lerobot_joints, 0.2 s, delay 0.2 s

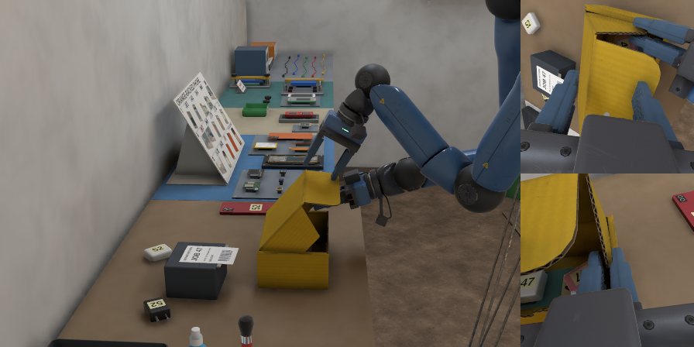R joints -28 -18 108 -52 -33 57, 506 -101 113, 95 1 -32, 1 -100 0, 12. L joints -41 17 112 -19 -106 -58, 497 -55 218, 48 0 -88, -88 0 -48, 60. Torso joints 773. Base. Camera 479 1354 715, 10 -93 -34, -99 -10 -2
{"right_j1.pos": -27.7, "right_j2.pos": -17.7, "right_j3.pos": 108.2, "right_j4.pos": -52.4, "right_j5.pos": -33.1, "right_j6.pos": 57.0, "right_grip.pos": 13, "left_j1.pos": -41.1, "left_j2.pos": 17.2, "left_j3.pos": 112.1, "left_j4.pos": -19.3, "left_j5.pos": -106.0, "left_j6.pos": -58.2, "left_grip.pos": 64, "t1.pos": 772.9, "forward.pos": 0.0, "left.pos": 0.0, "turn_left.pos": 0.0}

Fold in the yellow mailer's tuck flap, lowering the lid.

{"right_j1.pos": -29.8, "right_j2.pos": -21.0, "right_j3.pos": 112.5, "right_j4.pos": -52.3, "right_j5.pos": -35.8, "right_j6.pos": 56.8, "right_grip.pos": 13, "left_j1.pos": -41.1, "left_j2.pos": 17.1, "left_j3.pos": 112.1, "left_j4.pos": -19.3, "left_j5.pos": -105.7, "left_j6.pos": -58.0, "left_grip.pos": 64, "t1.pos": 772.8, "forward.pos": -0.1, "left.pos": 0.0, "turn_left.pos": 0.0}
